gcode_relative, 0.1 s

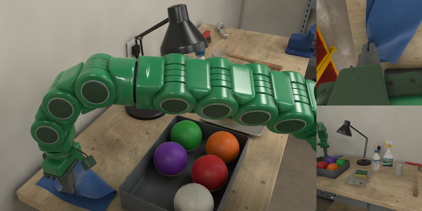R 759 255 69, 0 0 -100, 14 -99 0, 2. Camera 302 620 703, 38 -72 -58, -89 -46 -1

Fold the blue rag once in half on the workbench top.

G91 G1 X-6.6 Y-1.3 Z0.8 A-0.1 B-0.3 C3.9 S3.4
